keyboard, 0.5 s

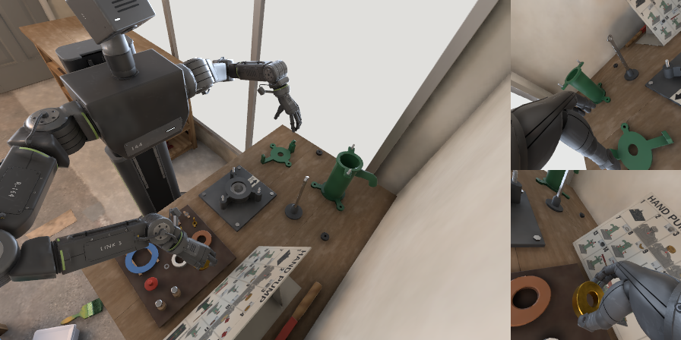R -108 760 267, 0 100 0, 97 0 -24, 52, tips 12 7 105, 21 70 105, 5 72 105, -8 35 48, -18 35 43. L 168 633 776, 0 100 0, -71 0 70, 81, tips 13 10 103, 18 -89 104, 3 -89 105, -11 -90 102, -24 -88 86. Base. Camera 839, 6 77 64, 100 -7 0

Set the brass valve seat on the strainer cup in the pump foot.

R> d34 r37 w94 q18 x15
